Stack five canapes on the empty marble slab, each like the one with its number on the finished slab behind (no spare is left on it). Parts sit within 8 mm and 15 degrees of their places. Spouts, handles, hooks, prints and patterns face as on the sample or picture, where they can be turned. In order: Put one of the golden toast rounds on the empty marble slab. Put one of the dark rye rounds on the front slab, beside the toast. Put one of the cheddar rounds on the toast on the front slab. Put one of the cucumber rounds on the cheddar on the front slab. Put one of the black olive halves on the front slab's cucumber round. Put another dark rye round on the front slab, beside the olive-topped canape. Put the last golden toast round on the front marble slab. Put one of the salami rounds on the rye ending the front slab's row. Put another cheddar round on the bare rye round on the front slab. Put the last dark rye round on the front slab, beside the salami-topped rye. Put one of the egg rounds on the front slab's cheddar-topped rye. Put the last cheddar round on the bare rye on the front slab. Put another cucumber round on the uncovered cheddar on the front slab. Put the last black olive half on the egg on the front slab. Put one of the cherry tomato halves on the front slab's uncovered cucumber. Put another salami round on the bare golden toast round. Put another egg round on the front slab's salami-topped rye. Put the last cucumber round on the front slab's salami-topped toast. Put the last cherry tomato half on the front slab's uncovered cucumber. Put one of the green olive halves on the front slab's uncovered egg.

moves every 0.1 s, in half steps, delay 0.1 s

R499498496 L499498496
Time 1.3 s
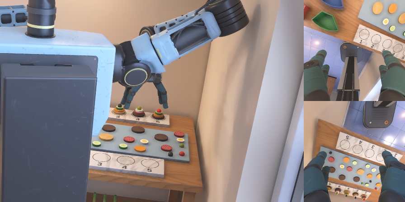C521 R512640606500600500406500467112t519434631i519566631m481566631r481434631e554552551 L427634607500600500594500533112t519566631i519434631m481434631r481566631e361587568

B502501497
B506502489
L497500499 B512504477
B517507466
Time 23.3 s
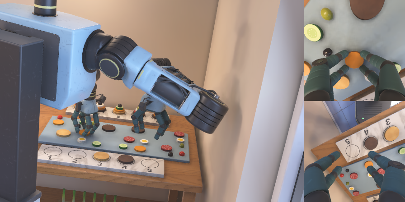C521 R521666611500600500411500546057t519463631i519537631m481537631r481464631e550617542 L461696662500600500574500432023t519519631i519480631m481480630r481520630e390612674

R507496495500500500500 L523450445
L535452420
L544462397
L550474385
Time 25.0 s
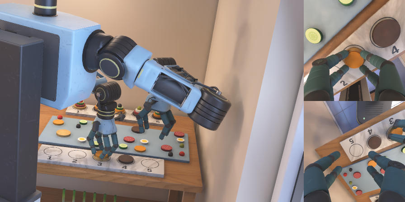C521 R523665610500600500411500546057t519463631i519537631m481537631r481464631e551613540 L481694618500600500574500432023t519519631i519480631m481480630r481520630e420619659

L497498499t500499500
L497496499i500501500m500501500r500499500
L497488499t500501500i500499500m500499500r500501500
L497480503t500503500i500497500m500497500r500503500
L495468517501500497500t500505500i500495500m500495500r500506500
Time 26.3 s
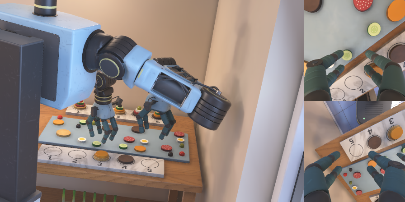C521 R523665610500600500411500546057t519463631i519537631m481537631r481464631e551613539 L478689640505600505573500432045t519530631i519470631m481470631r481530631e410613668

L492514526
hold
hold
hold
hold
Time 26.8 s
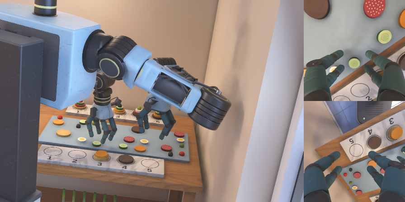C521 R523665610500600500411500546057t519463631i519537631m481537631r481464631e551613539 L477692645505600506573500432045t519531631i519470631m481470631r481530631e407614669

R515512518498500501500t500512500i500488500m500488500r500512500 L497516499t500490500i500510500m500510500r500490500
R532524537494498502500 L496530499t500498500i500504500m500503500r500497500
R545532550492484503500t500508500i500492500m500492500r500508500 L496532499t500497500i500503500m500503500r500497500
R549534555492470503500t500503499i500495499m500495499r500505499 L498522501t500495500i500505500m500504500r500496500
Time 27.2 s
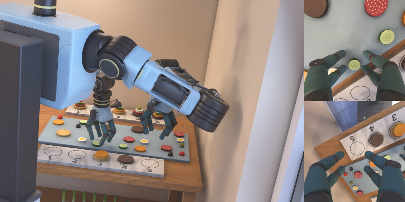C521 R526668614499600498411500545038t519473631i519528631m481528631r481473631e551615542 L477695645505600506574500432035t519526631i519475631m481474631r481526631e407615669

R549534555492458503500t500503500i500497500m500497500r500503500 Lt500495500i500505500
R547536554494454500500t500503499i500496499m500497499r500503499 L497502499t500496500
R544538552496452499500m500497500r500503500 Li500503500
R543544550499452498500i500497500 Lt500498499i500503499m500503499r500497499
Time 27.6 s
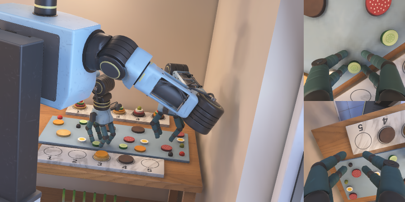C521 R535674623498600493403500523031t519477631i519524631m481524630r481476630e549621551 L477697645505600506573500432026t519521631i519479631m481477631r481523631e407616668

R539552544499452498500t500501500i500497500m500498500r500502500 Lt500498499i500503499
R534560537501454497500i500498500 Lm500503500r500497500
R524568525502454499500t500499501i500502501m500501501r500499501 L497494497t500499500m500503500r500497500
R514570516502456499500 L499486496
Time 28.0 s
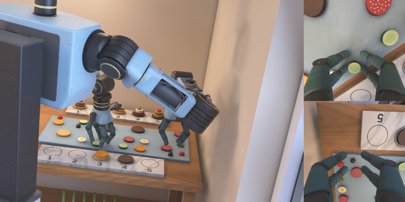C521 R542683631500600492400499496027t519478630i519521631m481522630r481478630e548625558 L477697645505600506573500432021t519519630i519482630m481478630r481522630e407616668

R507552508501468497500 L500470489
R501528502501482497500i500501500 L503454480t500502501i500497501m500501500r500499500
L507446461
R497500499 L513448447r500498501
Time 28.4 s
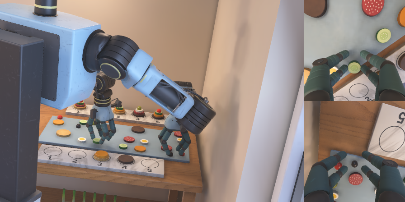C521 R544692633502600492402500479031t519476631i519523631m481524631r481477631e546627561 L478691643505600506574500432023t519520631i519481630m481478631r481522631e407614669

L516462433m500502500
L518476426
L521496422m500503500
L521510427r500497499
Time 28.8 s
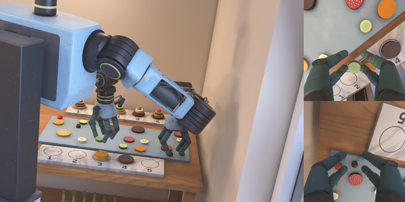C521 R544692633502600492402500478031t519476631i519523631m481524631r481477631e546627561 L482685630505600506573500432025t519521631i519479631m481478631r481522632e415613665

L515526440m500503500
L509534459m500503500
L502532476r500497499
L500522489m500504499
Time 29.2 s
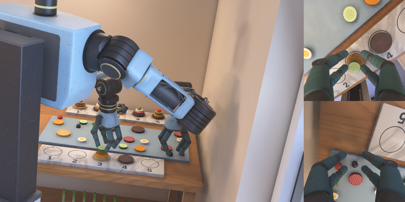C521 R544692633502600492402500478031t519476631i519523631m481524631r481477631e546627561 L484690622505600506573501432025t519521631i519479631m481478632r481521632e420616661

L498510494499500498500r500496499
hold
Lm500504499r500496498
hold
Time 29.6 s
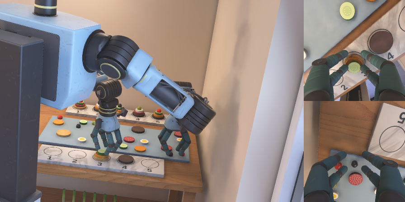C521 R544692633502600492402500478031t519476631i519523631m481524631r481477631e546627561 L484692621505600506574500432025t519521631i519479631m481479632r481521631e420617660

hold
hold
R496516499t500506500i500495500m500494500r500506500 Lt500506500i500494500m500498499r500502499
R496530499t500510500 L498496501t500516500i500484500m500486499r500515500
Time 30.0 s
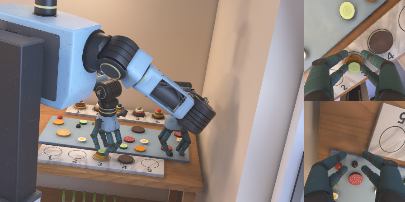C521 R544692633502600492402500478031t519476631i519523631m481523631r481477631e546627561 L484692621505600506574500432026t519521631i519479631m481479632r481521631e420617660

R495530498t500505500i500495500m500494500r500506500 L498490501m500483499r500517500
R497520499t500505500i500495500m500494500r500506500 L497480503m500487499r500513500
R497508499i500495500 L496472518498500501500m500494500r500506500
Rt500503499i500496499m500496499r500504499 L498466541495500504500r500501500
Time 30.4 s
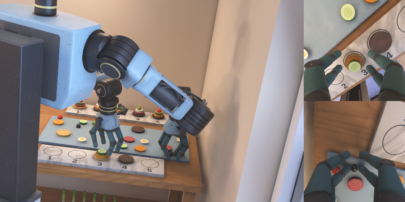C521 R543696633502600493402500478014t519485631i519516631m481516631r481484631e545628561 L484689622505600506573500432056t519536631i519464631m481463631r481537631e420616661

Rt500503499i500497499m500496499r500504499 L497470575494500506500
Rt500501500i500498500m500498500r500502500 L496478603494500506500
Rt500499501m500498500r500502500 L495488623494500506500m500501500
R497502499m500497500r500502500 L494496634495500504500
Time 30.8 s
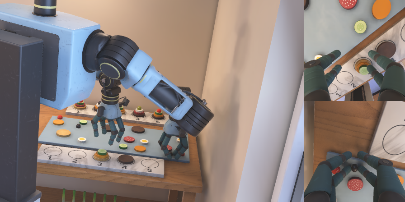C521 R543696633502600493402500478010t519487631i519514631m481515631r481485631e545628561 L484685635502600502573500432057t519536631i519464631m481463631r481537631e416613665

R497498499 L495504635497500503500
R495490498r500503500 L493508636
R485472495m500496500 L492514634
R471456489500502500500m500496499 L493520630
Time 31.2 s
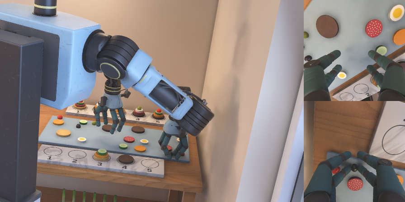C521 R543696632502600492402500478011t519486631i519513631m481515632r481485632e545628561 L483686658500600500573500432057t519536631i519464631m481463631r481537631e410611669

R445446481 L491528613
R421444475500504500500r500504498 L490534593
R403452471 L493526558
R395462467m500496498 L495516527
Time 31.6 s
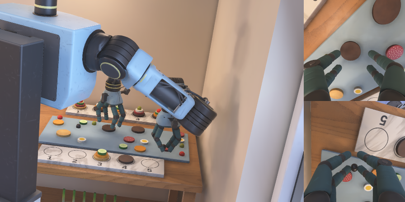C521 R532686629502600493402501480011t519486631i519513631m481514632r481485632e546627558 L482691678500600500574500432057t519536631i519464631m481463631r481537631e410612668

R392472464498504501500r500504498
R389480463r500505498
R387486464498504501500
R385492464
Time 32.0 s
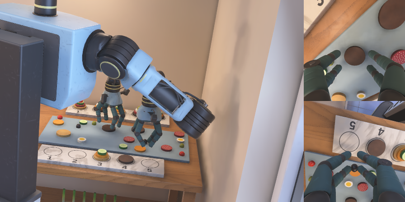C521 R516682624502600493402501482011t519486631i519513631m481514631r481485631e545629557 L482692679500600500573500432057t519536631i519464631m481463631r481537631e410613668

R385498464501504502500m500495498 L497498499
R385506464
R390516465499504503500r500505498
R394524465r500506499
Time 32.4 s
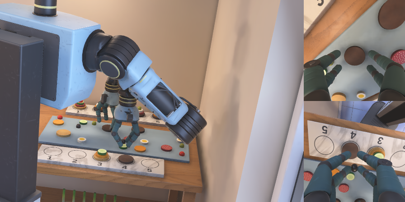C521 R494683617502600493401501484011t519486631i519513631m481514631r481485631e539636561 L482692679500600500573500432057t519536631i519464631m481463631r481537631e410612668

R416530473498502501500
R438532480500502500500
R466528489r500506498
R483520493m500494499
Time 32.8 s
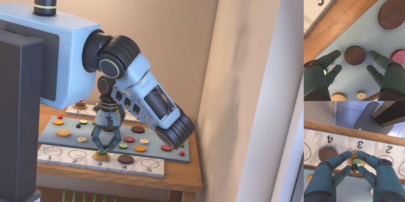C521 R483688614502600492401501485011t519486631i519513631m481514631r481486632e534641562 L482692679500600500573500432057t519536631i519464631m481463631r481537631e410612668

hold
hold
Rm500494498
Rr500506497
hold
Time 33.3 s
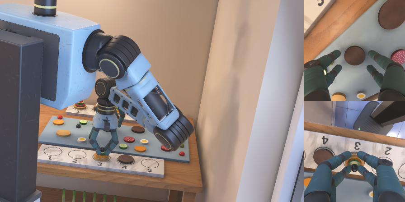C521 R482689613501600493401500485011t519486631i519513631m481514632r481486631e533642562 L482692679500600500573500432057t519536631i519464631m481463631r481537631e410612668

hold
Rt500489499i500512500m500506498r500494498 L499516498t500489500i500511500m500511500r500489500
R500496500t500484500i500517500m500514498r500486499 L499530498t500497500i500504500m500504500r500496500
R500490500m500516498r500484499 L499532498t500497500i500504500m500504500r500497500
R503480501t500493500m500512500r500489501 L497520499t500495500i500505500m500505500r500495500
R514472510503500501500i500503500m500505501 Lt500495500r500495500
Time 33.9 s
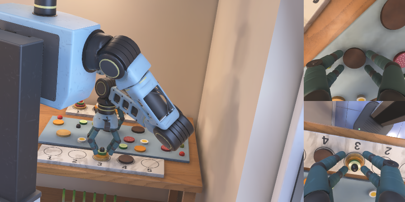C521 R482689613501600493401500485038t519473631i519527631m481525630r481475630e533642562 L482696679500600500574500432046t519531631i519469631m481469631r481532631e411614667

R533468520505500502500 L497502499t500496500m500505500
R563472539509502501500 Lt500497499i500504499m500504499r500497499
R586480552509504501500
R601490562508506499500 Lt500497499i500504499m500504499r500497499
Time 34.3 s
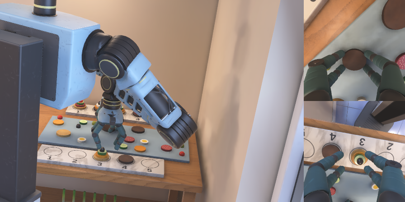C521 R489684618500600496401500486043t519470631i519530631m481530631r481470631e538637562 L482697679500600500573500432038t519527631i519473631m481472631r481527631e411615667

R607496568508506499500 L497500499r500497500
R610502569506506500500 L497496499
R610506569504506501500 L496488495
R609510567502506499500 L491474482
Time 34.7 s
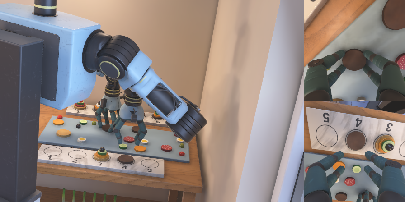C521 R507684630500600499401500489043t519470631i519530631m481530631r481470631e542632562 L482697679500600500573500432038t519527631i519473631m481473631r481527631e411615667

R606512566502506499500 L485462463
R606518566501506497500 L474460439
R604524565501506497500 L467462418
R593532558501506497500 L461470403
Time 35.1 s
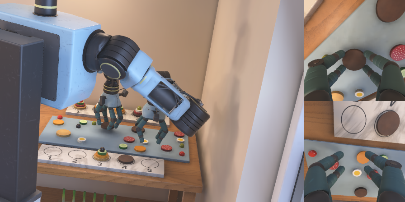C521 R524686640499600499400499492043t519470631i519530631m481530631r481470631e543630566 L481692674501600501573500432038t519527631i519473631m481473631r481527631e407612669

R574538548 L459478396
R546530528503504497500 L458486394
L457492392
L457496392
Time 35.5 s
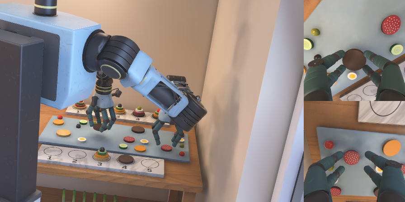C521 R539692649499600500400499496043t519470631i519530631m481530631r481470631e541630573 L473688655501600501573500432038t519527631i519473631m481473631r481527631e401611672

R497500499 L457500392
L458506394
L460512393
L461520395
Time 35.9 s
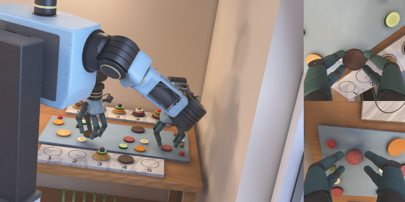C521 R539692649500600501400500496043t519470631i519530631m481530631r481470631e541630573 L467688639501600501573500432038t519527631i519473631m481473631r481527631e401613671

L463528401
L469534420
L476534445
L485528469
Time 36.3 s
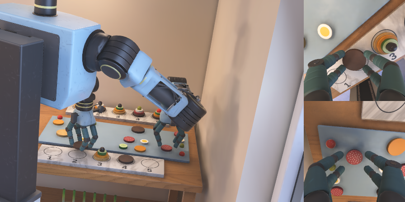C521 R539692649500600501400500496043t519470631i519530631m481530631r481470631e541630573 L461692622500600501573500432038t519527631i519473631m481473631r481527631e403618668

L493520486
L496512495
hold
hold
